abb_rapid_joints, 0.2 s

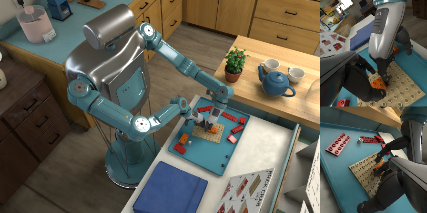R joints 70 -4 -101 77 -144 62 -110, 440 126 858, -6 -3 -100, 89 45 -7, 54, tips 15 0 124, 16 94 125, 6 43 74. L joints 46 19 -29 62 70 -85 -59, 506 152 873, -19 -4 -98, -21 98 0, 29, tips 15 -16 124, 15 -77 125, 7 -43 74. Torso joints 366. Base. Camera 822 -668 2130, -38 49 -78, 83 56 -6
T_ROB_R: MoveAbsJ [70.1,-3.5,-100.9,77.0,-144.3,61.8,-109.7], vmax, fine, tool0;
T_ROB_R: g_MoveTo 54.1;
T_ROB_R: Set_thumb [15.3,-0.3,124.1];
T_ROB_R: Set_index [15.5,94.1,125.0];
T_ROB_R: Set_middle [6.2,43.4,74.4];
T_ROB_L: MoveAbsJ [46.4,18.5,-29.3,61.8,69.7,-85.4,-59.4], vmax, fine, tool0;
T_ROB_L: g_MoveTo 29.1;
T_ROB_L: Set_thumb [15.1,-16.3,124.3];
T_ROB_L: Set_index [15.4,-77.4,125.2];
T_ROB_L: Set_middle [6.6,-43.4,73.9];
Set_torso [366.3];
Set_base [0.0,0.0,0.0];

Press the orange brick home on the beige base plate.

T_ROB_R: MoveAbsJ [67.4,-3.6,-98.8,75.5,-146.4,61.9,-111.7], vmax, fine, tool0;
T_ROB_R: g_MoveTo 54.3;
T_ROB_R: Set_thumb [15.3,-0.5,124.0];
T_ROB_R: Set_middle [6.2,43.4,74.2];
T_ROB_L: MoveAbsJ [46.2,18.0,-29.5,59.8,69.5,-84.2,-61.1], vmax, fine, tool0;
T_ROB_L: g_MoveTo 29.3;
T_ROB_L: Set_thumb [15.3,-16.7,124.3];
T_ROB_L: Set_index [15.3,-77.1,125.3];
T_ROB_L: Set_middle [6.5,-43.5,73.3];
